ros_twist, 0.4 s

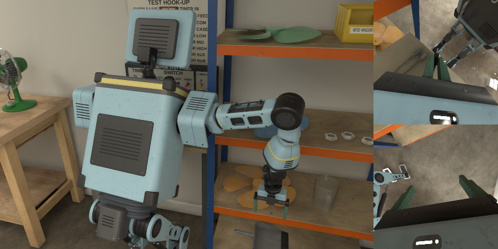R 104 -546 713, 0 -1 -100, 0 -100 1, 110. L 388 6 951, -61 -42 -67, -61 79 6, 11. Base. Camera -914 -599 1611, 83 35 -44, 37 -93 -3

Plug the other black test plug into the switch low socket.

right_twist: {linear: {x: 0.000, y: 0.000, z: 0.000}, angular: {x: 0.00, y: 0.00, z: 0.00}}
right_gripper: {position: 0.110}
left_twist: {linear: {x: 0.001, y: -0.002, z: -0.002}, angular: {x: 0.00, y: 0.00, z: 0.00}}
left_gripper: {position: 0.000}
cmd_vel: {linear: {x: 0.000, y: 0.001}, angular: {z: 0.001}}
